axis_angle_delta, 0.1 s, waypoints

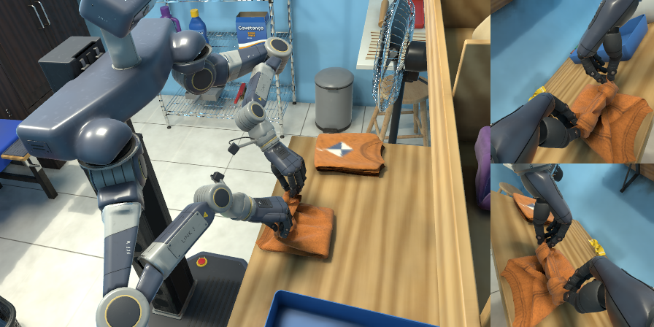R 380 -71 99, 14 10 -98, 79 59 17, 0, tips 17 40 125, 22 55 126, 8 52 127, -13 47 122, -28 48 109. L 381 63 97, 15 -9 -98, -86 48 -17, 1, tips 16 -41 125, 21 -58 126, 4 -55 126, -12 -50 122, -27 -52 110. Base. Camera 605 -729 922, -30 70 -65, 95 30 -12

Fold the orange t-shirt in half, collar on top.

right position: -1.8 -0.1 -2.7; rotation: -0.73 0.68 0.12 0.5; gripper: 0.0; thumb: 0.3 3.9 -2.3; index: -0.3 -2.3 -1.1; middle: -0.3 -1.4 -0.8; ring: 0.0 0.0 0.0; little: 0.0 0.0 0.0
left position: -1.7 -0.1 -2.5; rotation: 0.16 0.97 -0.20 0.2; gripper: 0.0; thumb: 0.2 -2.3 -1.0; index: -0.1 1.1 -0.4; middle: 0.1 0.9 -0.4; ring: 0.0 -0.1 0.0; little: 0.0 0.0 0.0
base: 0.0 0.1 0.0
